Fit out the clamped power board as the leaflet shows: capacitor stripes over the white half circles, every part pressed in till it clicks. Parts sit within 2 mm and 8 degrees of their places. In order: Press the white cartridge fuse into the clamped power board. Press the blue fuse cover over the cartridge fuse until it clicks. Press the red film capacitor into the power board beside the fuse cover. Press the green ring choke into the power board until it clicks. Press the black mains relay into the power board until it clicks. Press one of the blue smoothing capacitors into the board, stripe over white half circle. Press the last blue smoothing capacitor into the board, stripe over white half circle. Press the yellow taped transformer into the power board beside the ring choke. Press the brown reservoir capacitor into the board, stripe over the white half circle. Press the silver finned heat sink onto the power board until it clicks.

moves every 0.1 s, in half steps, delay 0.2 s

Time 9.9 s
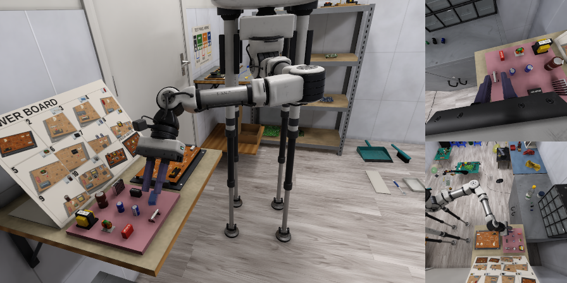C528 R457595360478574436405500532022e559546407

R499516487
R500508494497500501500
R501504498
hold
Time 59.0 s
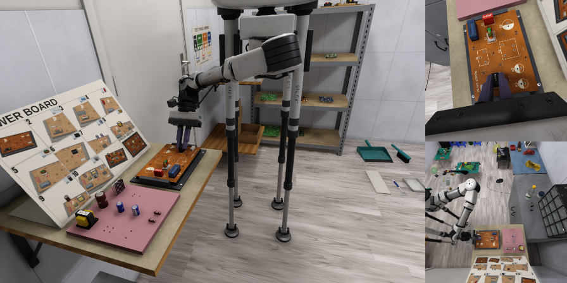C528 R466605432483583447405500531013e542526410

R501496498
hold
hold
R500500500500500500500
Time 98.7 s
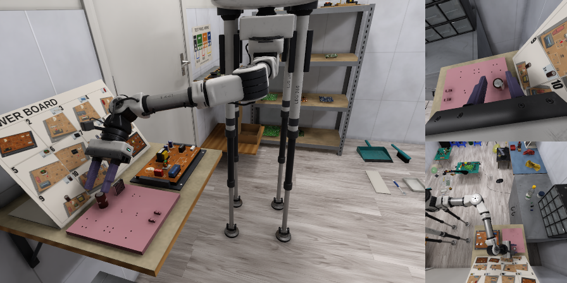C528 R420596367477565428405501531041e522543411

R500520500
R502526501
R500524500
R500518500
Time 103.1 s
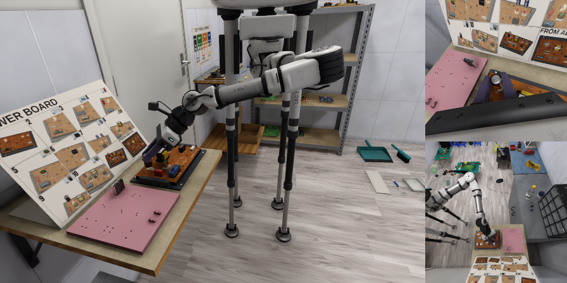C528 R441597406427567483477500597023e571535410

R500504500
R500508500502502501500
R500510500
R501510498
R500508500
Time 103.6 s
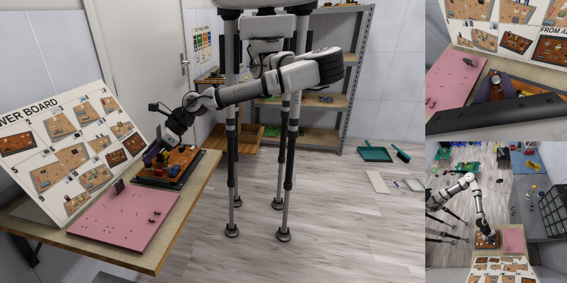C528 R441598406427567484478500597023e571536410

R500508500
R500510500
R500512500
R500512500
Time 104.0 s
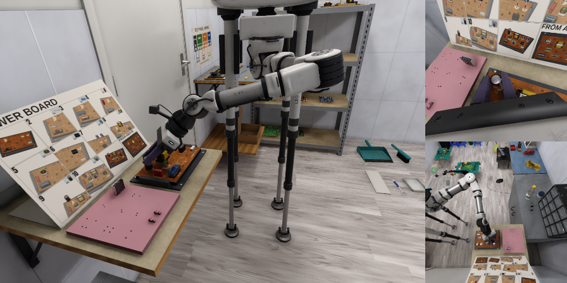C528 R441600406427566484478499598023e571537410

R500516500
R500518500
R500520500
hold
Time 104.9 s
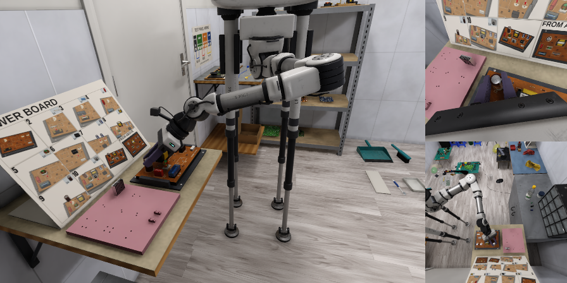C528 R441601406426566484478500598023e571540410

hold
hold
R500498500500500500510
R500498500500500500509
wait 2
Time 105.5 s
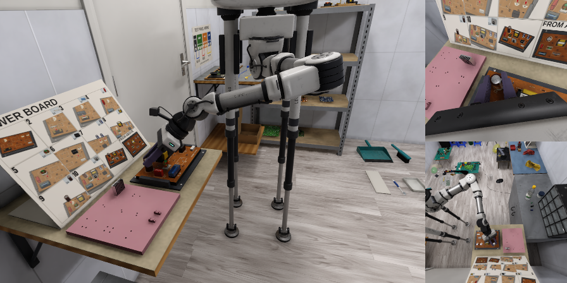C528 R441601406427566484478499598023e571539410

hold
hold
R500500500
R500492500e497486501
R500484500e499482502
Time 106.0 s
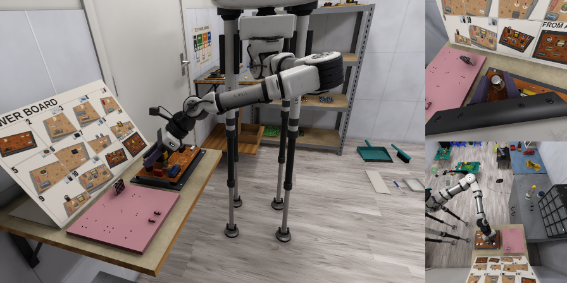C528 R441601406427566484478499598032e571539410

R500474500e498476504
R498470499500498500500e500470504
R497472497500492496500e490472502
R496480494502486490500
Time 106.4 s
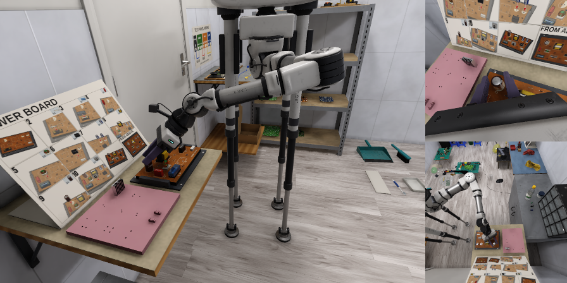C528 R441598406427566484478499598032e571535410

R492488488504480484500
R489496485508474482500
R484498480509470480500
R481498477509470480500
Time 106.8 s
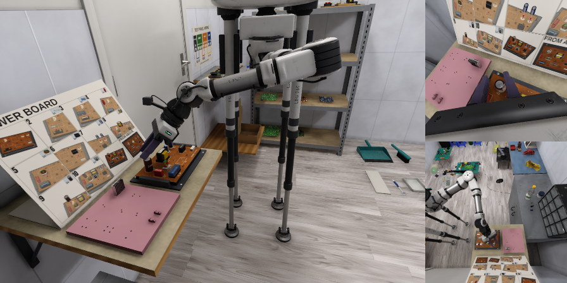C528 R440593404433571478469500595032e566529411

R482500475510470481500
R483500473510470481500
R482500475512470481500
R482500475514470482500
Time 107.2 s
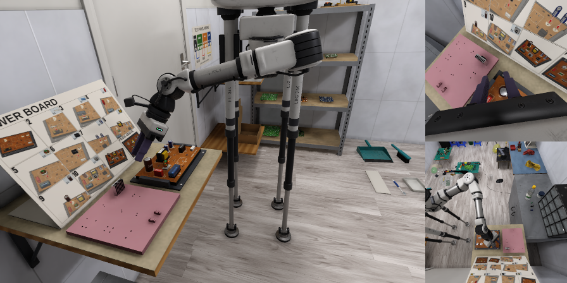C528 R437593399451582471448499586032e553524410

R482500475514470482500
R482500475513470484500
R482500475515470485500
R483502473517470485500
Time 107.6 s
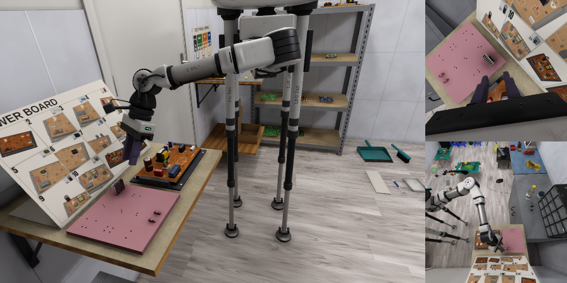C528 R433593393469590470430500572032e540523411

R480504474518470488500
R482506475518470488500
R485512479520472489500
R486518481519472491500
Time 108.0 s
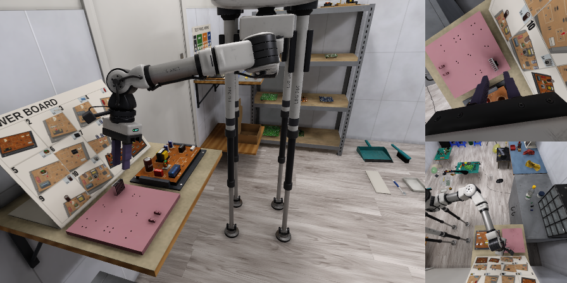C528 R429593388485596477416500554032e527525413

R491522485515476491500
R494522489511482494500
R496516494507488499500
R498510495503494499500
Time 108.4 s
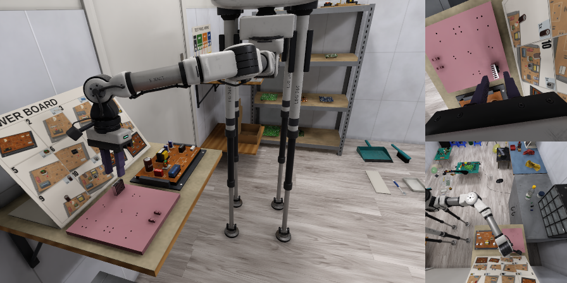C528 R426597384496599488407501536032e515531415

hold
R498502499
hold
R501502498
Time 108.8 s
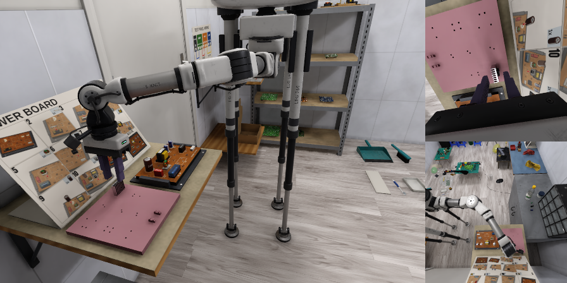C528 R426599383499600492405501531032e512533416

hold
hold
hold
R500504500
R503512499
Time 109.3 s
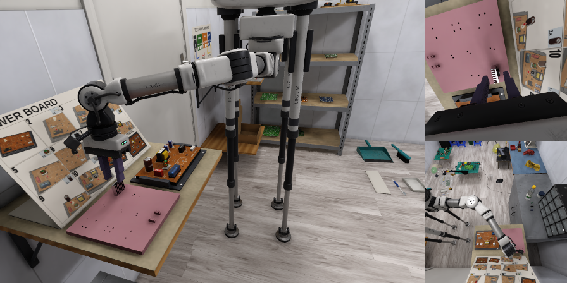C528 R426599382498600491405501531032e512533416

R503524499
R500530500
R500528500
R500522500
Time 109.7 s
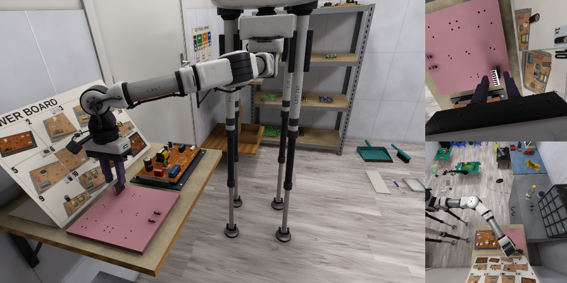C528 R426603382498600491405501531032e512535415

R500514500
R500508500
R500504500
hold
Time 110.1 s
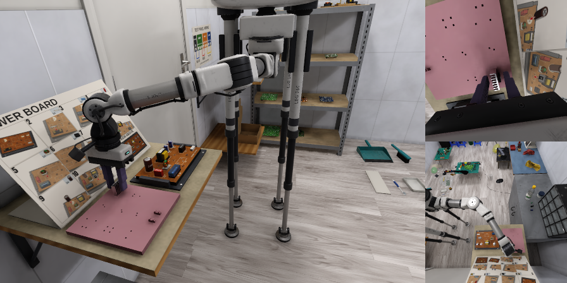C528 R426607382499600491405501531032e512537415

R500500500500500500476
hold
hold
hold
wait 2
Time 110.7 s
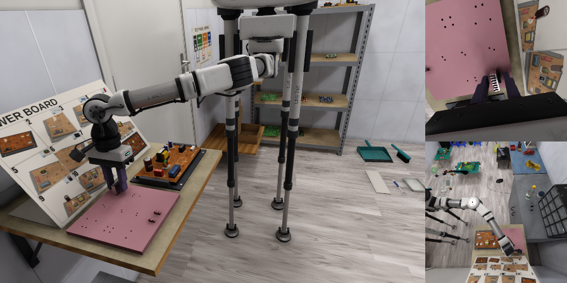C528 R426607382499600491405501531030e512537415

hold
hold
R500492500
R500482500500502500500
R501470503500508500500
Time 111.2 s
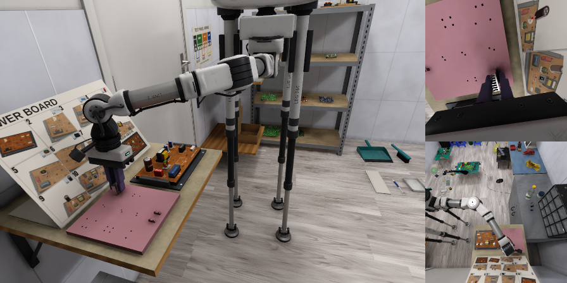C528 R426607382499600491405501531016e512537415

R503462503500516500500
R508454506500526500500
R512448507500534500500
R513452510500538500500
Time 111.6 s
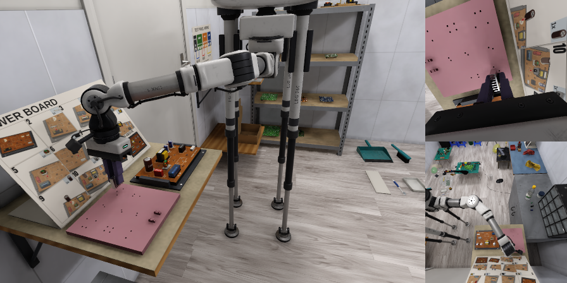C528 R426600383498600491408501539016e513534415

R516460513500538500500
R518472514500536500500
R518482514500536500500
R515492515500538500500
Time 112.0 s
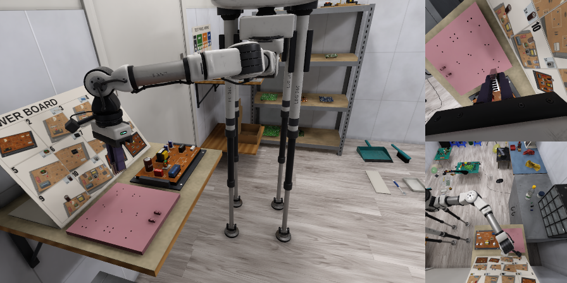C528 R430591385495600492422501563016e518529414

R516498513500538500500
R518500514500538500500
R518500514500538500500
R517500516500538500500
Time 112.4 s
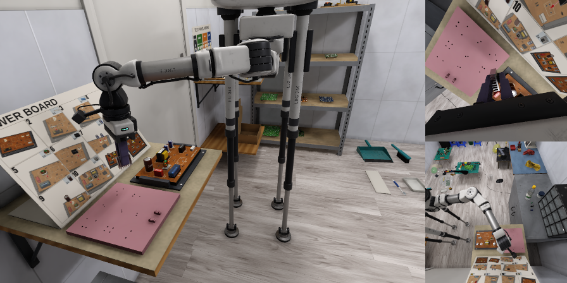C528 R433589388493600494443501582016e524528412

R518500514500536500500
R517500516500536500500
R517500516500538500500
R517500516501538498500
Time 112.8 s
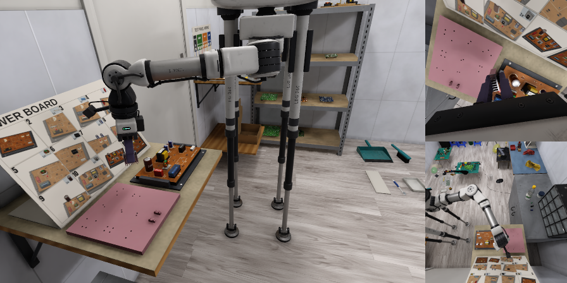C528 R437589392492600496468501595016e530528411

R518500514501536498500
R516500513502536501500
R517500516502538501500
R517500516500538500500
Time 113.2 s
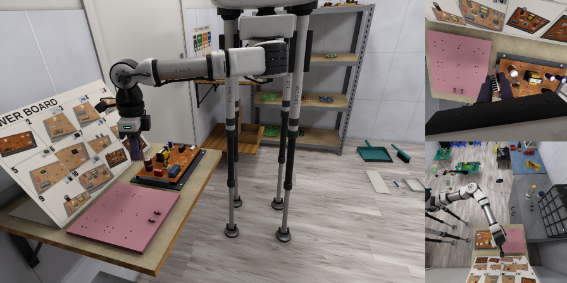C528 R441589395491600499495501600016e534529410

R517500516500538500500
R518500514500536500500
R517500516500536500500
R517500516500538500500
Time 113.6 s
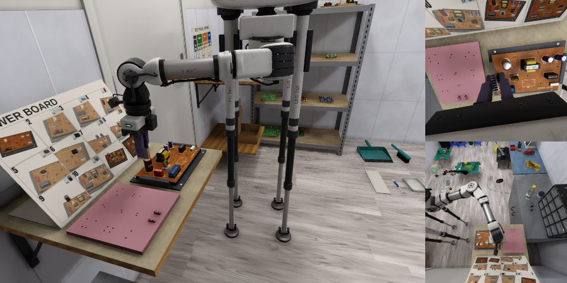C528 R444589398491600502524500597016e538530409

R519500517501538498500
R519500517501538498500
R517500516500538500500
R518500514500536500500
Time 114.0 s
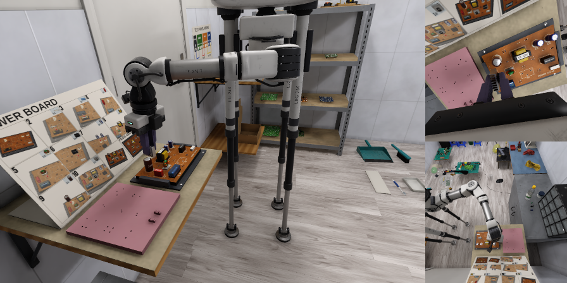C528 R448589402493600505550500587016e542531409

R520500515500536500500
R519500517500538500500
R519500517500538500500
R517500516500538500500
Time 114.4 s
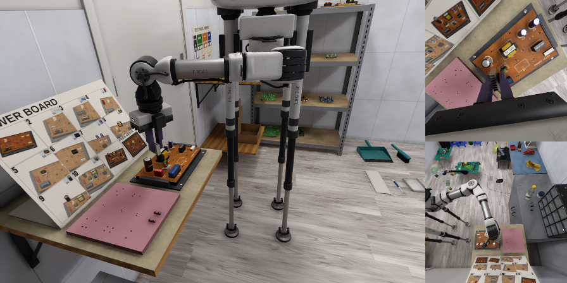C528 R452589405494600506572500569016e545532408

R517500516501538498500
R520500515501538498500
R520502515500536500500
R520502515500536500500
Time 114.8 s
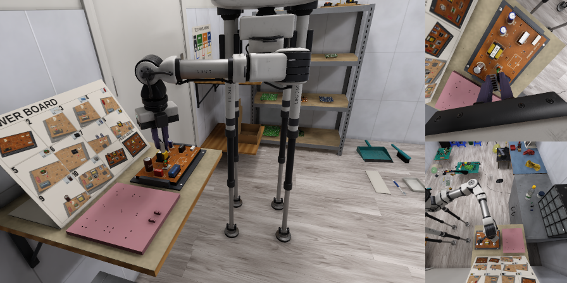C528 R456589409496600508589499546016e548533408

R519500517500538500500
R517504516500538500500
R518510514500538500500
R521520513498536499500
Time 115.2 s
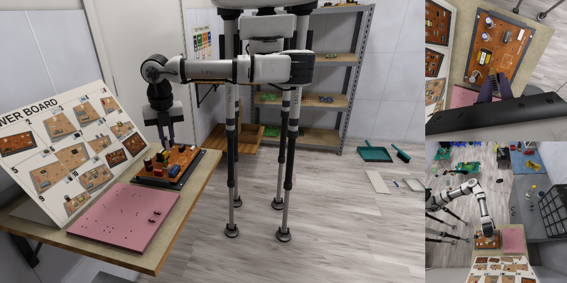C528 R460589412498600509598500519016e551535408

R520528515498536499500
R516534513501538498500
R515536511501536498500
R511532509500530500500
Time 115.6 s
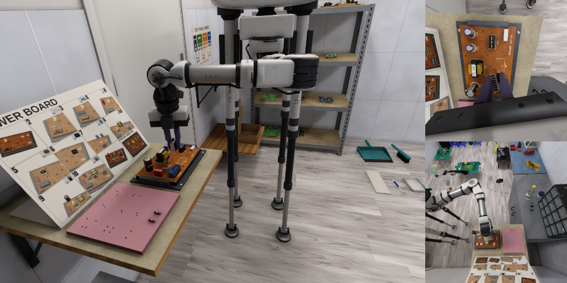C528 R464594416501600509600500491016e553537407

R508524506500522500500
R506514502500514500500
R504508502500508500500
R502504501
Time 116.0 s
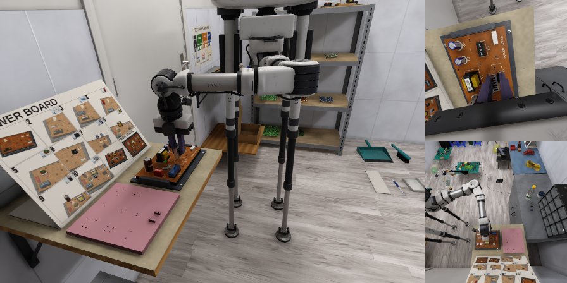C528 R466600417503600509596499471016e554541407

hold
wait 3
R500506500
R500510500
R500510500
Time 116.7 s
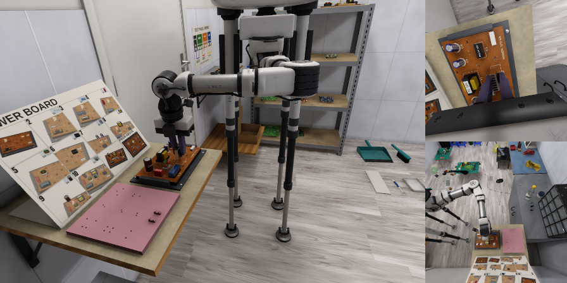C528 R467601417504600509595499469016e555542407

R500508500498500499500
R499508502
R499508502
R500510500
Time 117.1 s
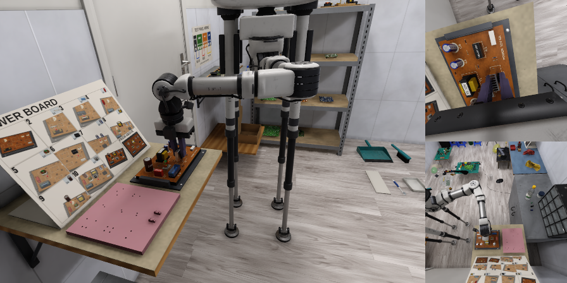C528 R467603417504600508595499469016e555542407

R503510499
R500510500
R500510500
R500514500
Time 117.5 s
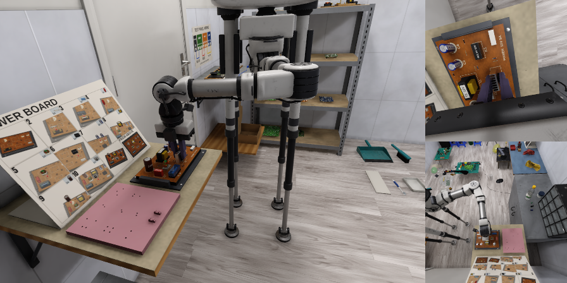C528 R467605418504600508595499469016e555543407

R500518500
R500522500
R500524500
hold
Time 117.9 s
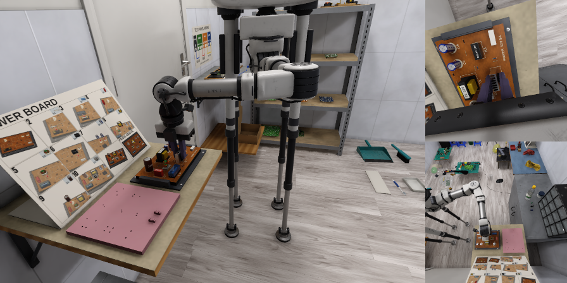C528 R467605418504600508595499469016e554543407

hold
R500518500
R500510500
R500504500
R500498500
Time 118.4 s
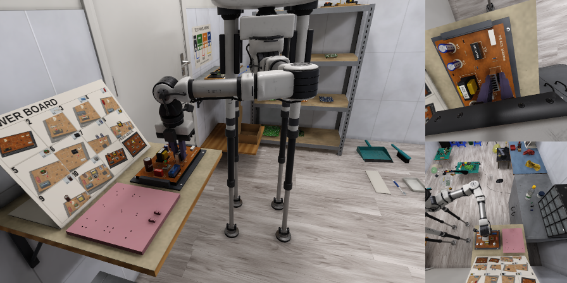C528 R467605417504600508595499469016e554544407

R500496500
hold
hold
R500500500
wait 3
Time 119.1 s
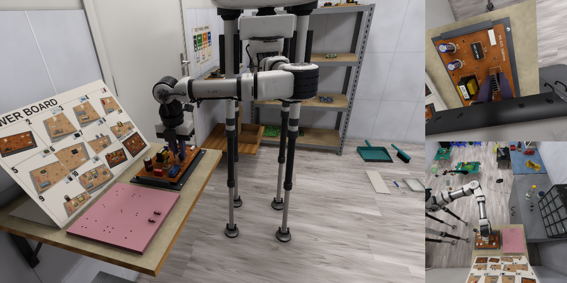C528 R467605417504600508595499469016e555543407

R500500500500500500510
R500500500500500500508
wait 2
R500496500
R500486500
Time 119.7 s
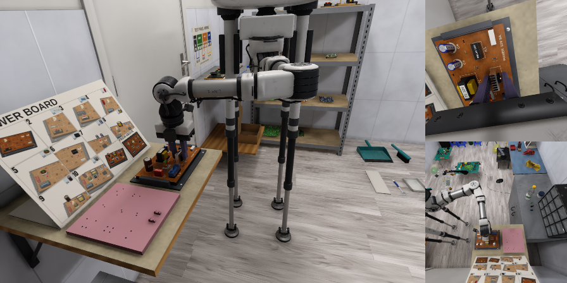C528 R467605417504600508595499469026e555543407

R500472500
R502456501
R503442503500500500540
R509430510500500500540
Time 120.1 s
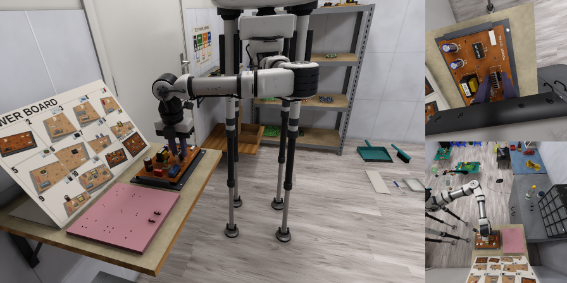C528 R467602417504600508595499469024e555542407

R515426515500500500540
R520430519500500500540
R520442519500500500540
R517458516500500500540
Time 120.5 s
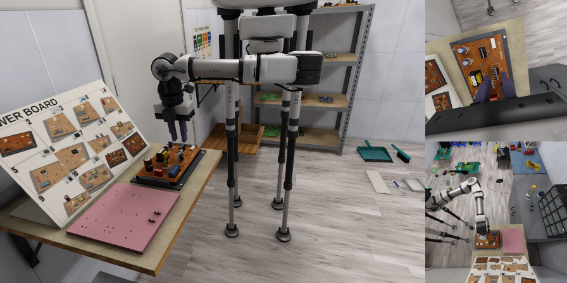C528 R469588419504600508595499469029e556534408

R511474511501500498540
R506486507503500499540
R501494503502500501540
R501498498500500500540
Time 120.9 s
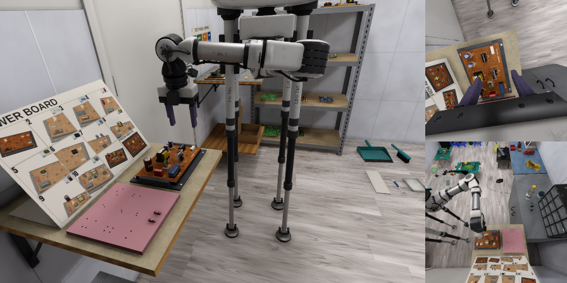C528 R472578423504600508595499469064e559529409

R500500500500500500540
R500500500500500500529
hold
hold
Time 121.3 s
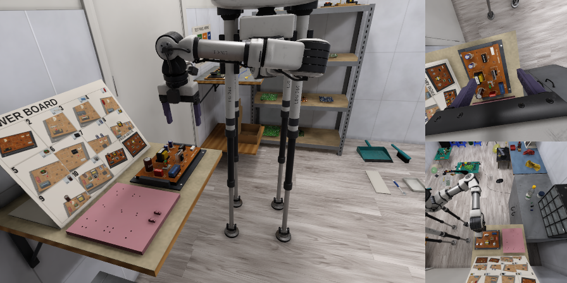C528 R472577423504600508595499469095e559529409

hold
hold
hold
hold
hold
